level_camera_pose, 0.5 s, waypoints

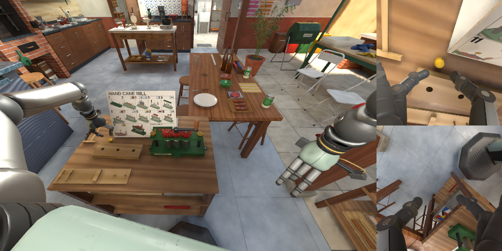R 390 438 202, 0 100 1, -75 0 -66, 61, tips 0 -40 145, 23 103 129, 0 38 147, -23 102 129. L -511 599 501, 2 100 0, 98 -2 19, 36, tips 0 28 145, 23 -100 131, 0 -26 147, -23 -102 130. Base. Camera 669, 0 72 69, 100 0 0
R597609300500600501425500434061t500500500i500500500m500500500r500500500 L372650375502600500598498519036t500500500i500500500m500500500r500500500 B500500500

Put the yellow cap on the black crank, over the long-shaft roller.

R598609300500600501425500434060 L372663375501600501598498518036i500498498m500501500
